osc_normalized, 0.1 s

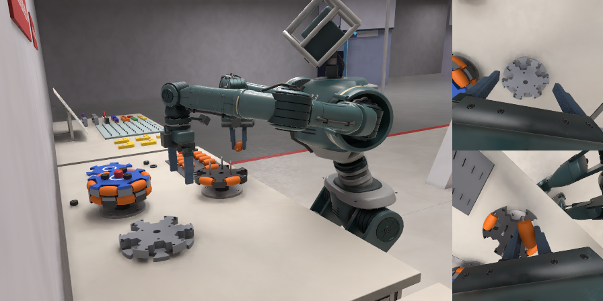R 313 -131 152, -1 0 -100, -92 39 1, 28. L 542 188 174, 1 -1 -100, -27 96 -1, 110. Base. Camera 587 1139 480, -17 -95 -26, -98 19 -4

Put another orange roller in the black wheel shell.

[-0.019, 0.058, -0.111, 0.003, 0.004, 0.053, 0.98, 0.000, 0.000, 0.000, 0.000, 0.000, 0.000, -1.00, 0.000, 0.000, 0.000]
